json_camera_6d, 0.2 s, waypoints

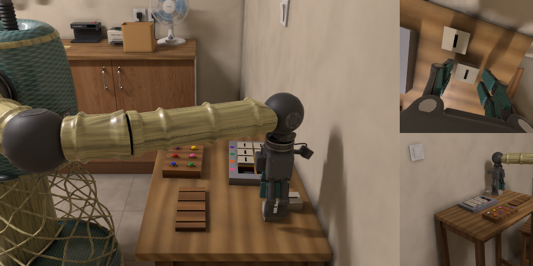R 175 164 849, 0 89 45, -2 45 -89, 62. Camera 571, 0 -89 -45
{"arm": {"position": [0.175, 0.164, 0.849], "rotation": [1.000, 0.010, -0.018, -0.020, 0.447, -0.894], "gripper": 0.062}}

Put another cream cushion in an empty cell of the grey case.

{"arm": {"position": [0.175, 0.167, 0.851], "rotation": [1.000, 0.009, -0.018, -0.020, 0.447, -0.894], "gripper": 0.062}}
